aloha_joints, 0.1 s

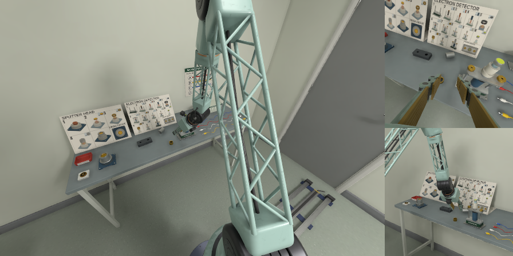R joints 18 36 131 137 31 13, 788 -115 155, 64 17 -75, 26 -97 1, 55. Torso joints 153. Base. Camera 55 167 776, 69 -39 -61, -49 -87 0
[0.307, 0.634, 2.286, 2.393, 0.543, 0.219, 0.31, 0.153, 0.000, 0.000, 0.000]

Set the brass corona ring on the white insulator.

[0.282, 0.716, 2.279, 2.412, 0.606, 0.156, 0.31, 0.153, 0.000, 0.000, 0.000]
